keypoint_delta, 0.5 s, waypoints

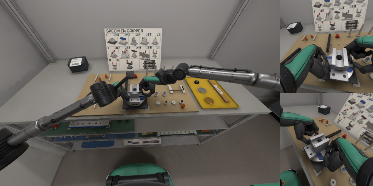R 20 382 332, -37 89 -27, -59 0 81, 1, tips 17 35 106, 18 59 108, 6 43 73, -10 40 65, -21 39 59. L -68 381 327, 41 89 21, 46 0 -89, 2, tips 17 -35 106, 18 -60 108, 7 -43 74, -10 -40 66, -22 -39 59. Base. Head -3 40. Camera 456, 1 74 67, 100 -1 0

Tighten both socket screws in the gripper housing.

R499500501496500504502500496t501503498i502493497m500500500r500500500l500500500 L499500501497499505501499497t501497499i501507499m500500499r499499499l500500500 B500500500
